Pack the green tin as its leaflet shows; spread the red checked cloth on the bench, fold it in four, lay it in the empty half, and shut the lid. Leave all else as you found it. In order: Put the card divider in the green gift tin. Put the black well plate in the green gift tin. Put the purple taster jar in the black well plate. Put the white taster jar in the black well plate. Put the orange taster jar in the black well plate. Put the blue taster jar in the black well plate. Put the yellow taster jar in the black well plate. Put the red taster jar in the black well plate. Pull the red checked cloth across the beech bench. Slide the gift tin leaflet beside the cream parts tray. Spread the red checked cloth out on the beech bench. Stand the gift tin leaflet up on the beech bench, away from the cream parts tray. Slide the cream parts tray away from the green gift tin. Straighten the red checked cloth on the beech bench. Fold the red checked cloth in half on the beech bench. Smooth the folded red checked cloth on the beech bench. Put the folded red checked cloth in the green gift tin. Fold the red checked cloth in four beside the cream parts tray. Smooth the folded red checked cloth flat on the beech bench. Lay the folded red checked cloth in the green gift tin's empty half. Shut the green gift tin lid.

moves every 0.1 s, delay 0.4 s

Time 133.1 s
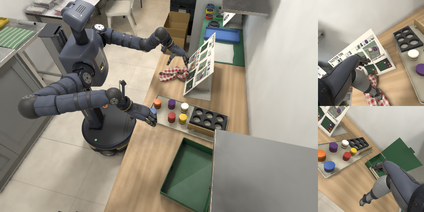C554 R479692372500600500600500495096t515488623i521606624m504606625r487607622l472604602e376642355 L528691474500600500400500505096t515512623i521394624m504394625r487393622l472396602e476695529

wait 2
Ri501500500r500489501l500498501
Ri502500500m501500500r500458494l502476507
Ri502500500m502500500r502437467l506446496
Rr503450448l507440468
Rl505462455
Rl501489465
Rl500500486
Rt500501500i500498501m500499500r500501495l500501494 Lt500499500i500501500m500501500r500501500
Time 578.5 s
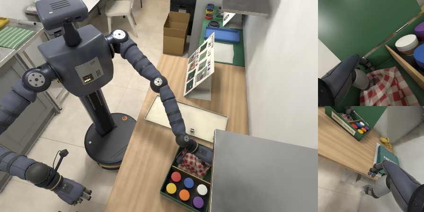C554 R415716293500600500592500460036t515521625i524572626m506572625r490540566l479538559e318667329 L565742331534593484417537541022t515471624i524434626m507434626r490460565l478461559e499675417

L496472504
L492466509
L491463515
L496468525e526470531
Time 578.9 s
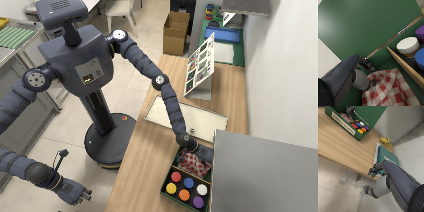C554 R415716293500600500592500460036t515521625i524572626m506572625r490540566l479538559e318667329 L565739331534593484417537540024t515473624i524434626m507434625r490459566l479461559e502672418

L502476533e524474535
L506481536e521479537
L508483536e518481536
L508485537
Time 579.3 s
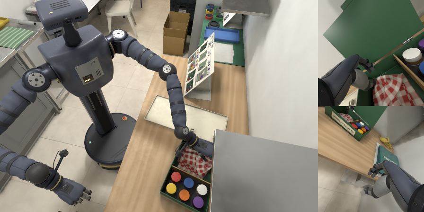C554 R415716293500600500592500460036t515521625i524572626m506572625r490540566l479538559e318667329 L562725334534593484417538540022t515472624i524434626m507434625r490459566l479461559e512660426

L508485534
L506488527
L504491519
L502496509
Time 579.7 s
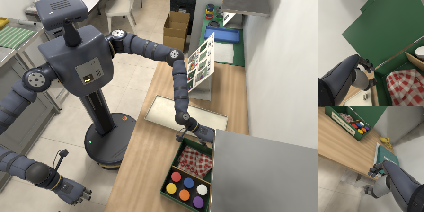C554 R415716293500600500592500460036t515521625i524572626m506572625r490540566l479538559e318667329 L564716349534593483417538540022t515472624i524434626m507434625r490459566l479461559e521650441

hold
hold
L500500500
L499500500t500506500i500494500m500495500
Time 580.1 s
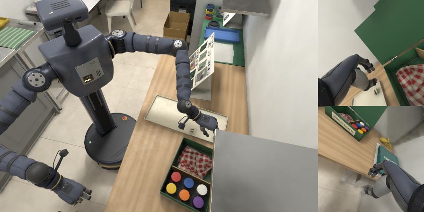C554 R415716293500600500592500460036t515521625i524572626m506572625r490540566l479538559e318667329 L567711360534593483417538540022t515472624i524434626m507434625r490459566l479461559e525646454

L495501497501503502500m500494500
L490502492503507504500t500505500
L485503488506510507500
L481504485507512509500t500501500e497491489
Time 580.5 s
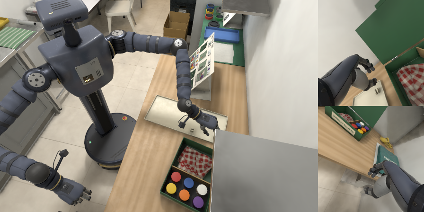C554 R415716293500600500592500460036t515521625i524572626m506572625r490540566l479538559e318667329 L567711361534593484417537541022t515472624i524434626m507434625r490459566l479461559e525646455

L479505483507513509500
L478505483507513509500
L478506483507514509500
L478510483507514509500
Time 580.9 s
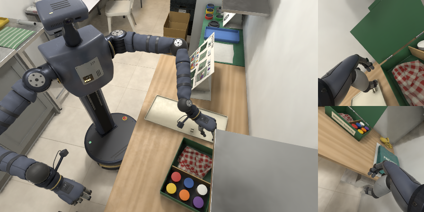C554 R415716293500600500592500460036t515521625i524572626m506572625r490540566l479538559e318667329 L563712358527595485418530549034t515477624i524429626m507428626r490459566l479461559e524645453

L479519483506512508500
L480527484505509507500e492511480
L484533488503506504500
L489534492
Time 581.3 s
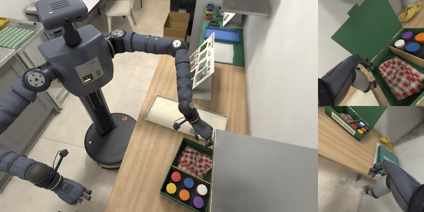C554 R415716293500600500592500460036t515521625i524572626m506572625r490540566l479538559e318667329 L553714351512599492427514567034t515478624i524428626m507428626r490459566l479461559e523643448

L494530495
L496521497500500500500
L498510498
L499503500
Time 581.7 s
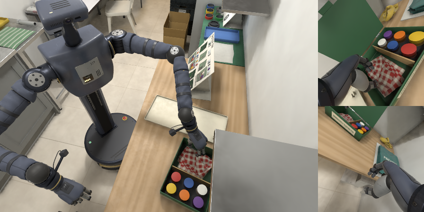C554 R415716293500600500592500460036t515521625i524572626m506572625r490540566l479538559e318667329 L544725345501600499436502577034t515478624i524428626m507428626r490459566l479461559e520648439

hold
hold
hold
L501507500
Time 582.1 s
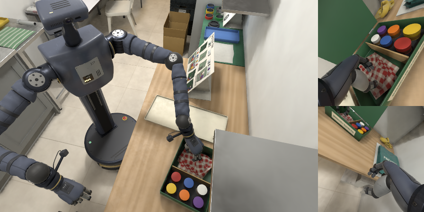C554 R415716293500600500592500460036t515521625i524572626m506572625r490540566l479538559e318667329 L542735343501600499437501578034t515478624i524428626m507428626r490459566l479461559e518654436

L500514500
L500518500
L500517500e496507493
L500515500e496505494
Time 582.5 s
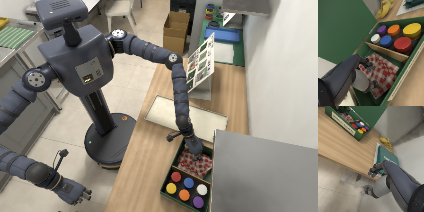C554 R415716293500600500592500460036t515521625i524572626m506572625r490540566l479538559e318667329 L542735343501600499437501578034t515478624i524428626m507428626r490459566l479461559e518654436

L499511500e498507497
hold
L500501500
hold
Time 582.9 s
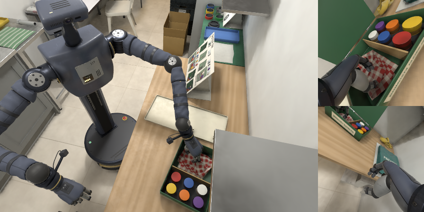C554 R415716293500600500592500460036t515521625i524572626m506572625r490540566l479538559e318667329 L542741343501600499437501578034t515478624i524428626m507428626r490459566l479461559e517658434

hold
Lt501496501i500506500m500505500
Li500507500
Lt501495500i500507500m500506500
